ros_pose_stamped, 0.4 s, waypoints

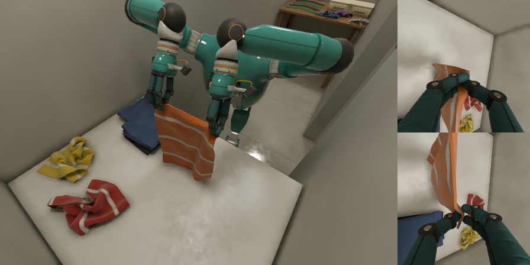R 606 -55 1121, 53 6 -85, 85 -6 53, 0, tips 0 -11 147, 12 4 148, -12 5 147. L 618 134 1119, 52 12 -84, 85 -7 52, 0, tips 0 4 143, 12 2 144, -12 -8 147. Base. Camera 933 241 1490, -58 -29 -76, -46 89 2
right_pose: {position: {x: 0.6060, y: -0.0548, z: 1.1206}, orientation: {x: 0.693, y: 0.666, z: 0.220, w: 0.169}}
right_gripper: {position: 0.0000}
right_thumb: {thumb_x: 0.0000, thumb_y: -0.0111, thumb_z: 0.1466}
right_index: {index_x: 0.0115, index_y: 0.0039, index_z: 0.1477}
right_middle: {middle_x: -0.0115, middle_y: 0.0045, middle_z: 0.1466}
left_pose: {position: {x: 0.6179, y: 0.1338, z: 1.1188}, orientation: {x: 0.690, y: 0.668, z: 0.240, w: 0.143}}
left_gripper: {position: 0.0000}
left_thumb: {thumb_x: 0.0000, thumb_y: 0.0038, thumb_z: 0.1435}
left_index: {index_x: 0.0115, index_y: 0.0022, index_z: 0.1438}
left_middle: {middle_x: -0.0115, middle_y: -0.0076, middle_z: 0.1471}
base: {forward: 0.0000, left: 0.0000, turn_left: 0.000}

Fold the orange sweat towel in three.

right_pose: {position: {x: 0.6358, y: -0.0594, z: 1.0973}, orientation: {x: 0.695, y: 0.667, z: 0.216, w: 0.164}}
right_thumb: {thumb_x: 0.0000, thumb_y: 0.0196, thumb_z: 0.1280}
right_index: {index_x: 0.0115, index_y: -0.0204, index_z: 0.1335}
right_middle: {middle_x: -0.0115, middle_y: -0.0174, middle_z: 0.1342}
left_pose: {position: {x: 0.6478, y: 0.1323, z: 1.0963}, orientation: {x: 0.692, y: 0.669, z: 0.235, w: 0.138}}
left_thumb: {thumb_x: 0.0000, thumb_y: -0.0197, thumb_z: 0.1282}
left_index: {index_x: 0.0115, index_y: 0.0164, index_z: 0.1348}
left_middle: {middle_x: -0.0115, middle_y: 0.0154, middle_z: 0.1346}
